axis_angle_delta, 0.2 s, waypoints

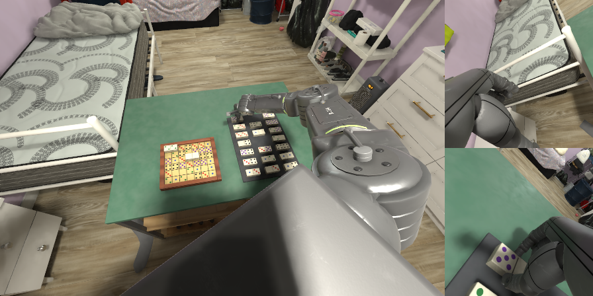R 575 -454 751, 0 0 -100, 90 -44 0, 13, tips 13 22 104, 13 58 105, 5 36 58, -8 34 53, -17 33 47. L 434 364 1134, 0 0 -100, -100 0 0, 81, tips 13 10 103, 18 -89 104, 3 -90 105, -11 -90 102, -24 -88 86. Base. Head -35 57. Camera 111 -40 1416, 45 -31 -84, -57 -82 0

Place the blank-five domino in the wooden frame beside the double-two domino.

right position: -0.4 10.0 5.0; rotation: -0.01 0.00 1.00 23.0; gripper: 0.0; thumb: 0.1 1.1 -0.3; index: 0.1 -1.1 -0.3; middle: 0.0 0.1 -0.5; ring: 0.0 0.0 -0.4; little: 0.0 0.1 -0.4
left position: 0.0 0.0 0.0; rotation: 0.45 -0.89 -0.04 0.1
base: 0.0 0.0 0.0
